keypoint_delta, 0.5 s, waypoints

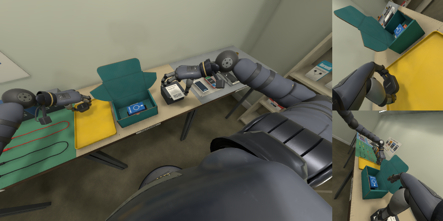R 41 369 368, -38 93 5, -92 -38 12, 96, tips 15 -12 123, 23 106 124, 6 106 125, -10 40 66, -21 39 60. L -449 484 353, -17 95 26, -78 3 -63, 47, tips 15 -13 125, 23 -75 126, 6 -75 125, -10 -42 56, -22 -41 51. Base. Camera 568, 0 83 56, 100 0 0

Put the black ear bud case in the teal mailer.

R500500500t500500500i499500500m499500500r500500500l500500501 L598466423512499508490500490t501483498i500508499m500508498r500499499l500500499 B500500500
